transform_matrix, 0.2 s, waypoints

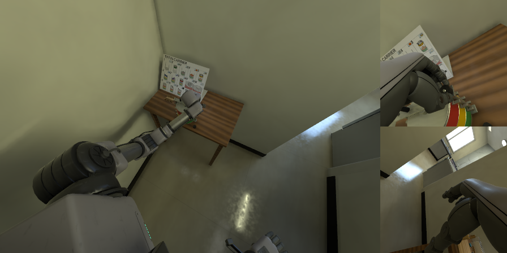R 362 -267 156, 25 -40 -88, 96 2 27, 96, tips 15 -12 123, 26 105 124, 5 106 125, -16 106 122, -40 102 103. L 551 490 197, 5 3 -100, -78 -62 -6, 15, tips 17 -32 123, 22 -63 125, 5 -62 125, -12 -43 56, -28 -40 51. Base. Head 55 60. Camera 198 55 883, 28 41 -87, 82 -57 0
right matrix: 0.094 0.963 0.254 0.362 0.915 0.017 -0.403 -0.267 -0.392 0.270 -0.879 0.156; gripper: 0.096; thumb: 0.015 -0.012 0.123; index: 0.026 0.105 0.124; middle: 0.005 0.106 0.125; ring: -0.016 0.106 0.122; little: -0.040 0.102 0.103
left matrix: 0.620 -0.784 0.045 0.551 -0.785 -0.619 0.034 0.490 0.001 -0.057 -0.998 0.197; gripper: 0.015; thumb: 0.017 -0.032 0.123; index: 0.022 -0.063 0.125; middle: 0.005 -0.062 0.125; ring: -0.012 -0.043 0.056; little: -0.028 -0.040 0.051
base: 0.000 0.000 0.000
head: 0.967 1.049

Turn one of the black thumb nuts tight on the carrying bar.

left matrix: 0.613 -0.789 0.040 0.551 -0.790 -0.612 0.027 0.491 0.004 -0.048 -0.999 0.199; gripper: 0.001; thumb: 0.017 -0.060 0.112; index: 0.021 -0.048 0.120; middle: 0.005 -0.048 0.119; little: -0.027 -0.040 0.051
